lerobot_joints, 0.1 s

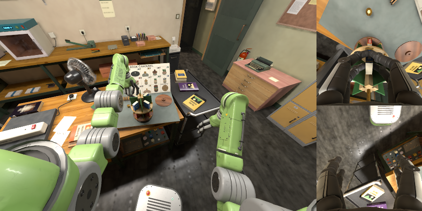R joints 7 -25 97 45 109 161 12, 468 -247 215, 0 0 -100, 0 100 0, 126, tips 18 -74 147, 18 74 147, -18 74 147, -18 -74 147. L joints 14 57 29 16 134 141 -93, 659 300 246, -9 -18 -98, 89 -45 0, 0, tips 19 6 146, 18 -7 146, -18 -15 146, -18 15 146. Torso joints 844. Base. Head 10 48. Camera 112 14 789, 66 12 -75, 17 -98 0
{"right_j1.pos": 7.4, "right_j2.pos": -24.6, "right_j3.pos": 96.6, "right_j4.pos": 45.2, "right_j5.pos": 109.0, "right_j6.pos": 160.5, "right_j7.pos": 11.6, "right_grip.pos": 100, "right_thumb_x.pos": 18.4, "right_thumb_y.pos": -73.8, "right_thumb_z.pos": 146.7, "right_index_x.pos": 18.4, "right_index_y.pos": 73.7, "right_index_z.pos": 146.7, "right_middle_x.pos": -18.4, "right_middle_y.pos": 73.7, "right_middle_z.pos": 146.7, "right_ring_x.pos": -18.4, "right_ring_y.pos": -73.7, "right_ring_z.pos": 146.7, "left_j1.pos": 13.8, "left_j2.pos": 56.9, "left_j3.pos": 29.3, "left_j4.pos": 16.3, "left_j5.pos": 134.1, "left_j6.pos": 141.5, "left_j7.pos": -92.9, "left_grip.pos": 0, "left_thumb_x.pos": 18.6, "left_thumb_y.pos": 6.1, "left_thumb_z.pos": 146.0, "left_index_x.pos": 18.4, "left_index_y.pos": -7.1, "left_index_z.pos": 146.1, "left_middle_x.pos": -18.4, "left_middle_y.pos": -14.7, "left_middle_z.pos": 146.1, "left_ring_x.pos": -18.4, "left_ring_y.pos": 14.7, "left_ring_z.pos": 145.9, "t1.pos": 844.0, "forward.pos": 0.0, "left.pos": 0.0, "turn_left.pos": 0.0, "pan.pos": 10.0, "tilt.pos": 48.1}

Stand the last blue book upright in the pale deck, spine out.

{"right_j1.pos": 7.4, "right_j2.pos": -24.6, "right_j3.pos": 96.7, "right_j4.pos": 45.2, "right_j5.pos": 108.9, "right_j6.pos": 160.5, "right_j7.pos": 11.6, "right_grip.pos": 100, "right_thumb_x.pos": 18.4, "right_thumb_y.pos": -73.8, "right_thumb_z.pos": 146.7, "right_index_x.pos": 18.4, "right_index_y.pos": 73.6, "right_index_z.pos": 146.7, "right_middle_x.pos": -18.4, "right_middle_y.pos": 73.6, "right_middle_z.pos": 146.7, "right_ring_x.pos": -18.4, "right_ring_y.pos": -73.6, "right_ring_z.pos": 146.7, "left_j1.pos": 13.8, "left_j2.pos": 56.8, "left_j3.pos": 29.2, "left_j4.pos": 16.4, "left_j5.pos": 134.1, "left_j6.pos": 141.3, "left_j7.pos": -92.7, "left_grip.pos": 6, "left_thumb_x.pos": 18.5, "left_thumb_y.pos": 14.2, "left_thumb_z.pos": 146.0, "left_index_x.pos": 18.4, "left_index_y.pos": -14.1, "left_index_z.pos": 146.1, "left_middle_x.pos": -18.4, "left_middle_y.pos": -16.7, "left_middle_z.pos": 145.5, "left_ring_x.pos": -18.4, "left_ring_y.pos": 16.8, "left_ring_z.pos": 145.4, "t1.pos": 843.8, "forward.pos": -0.1, "left.pos": -0.1, "turn_left.pos": 0.0, "pan.pos": 10.0, "tilt.pos": 48.1}
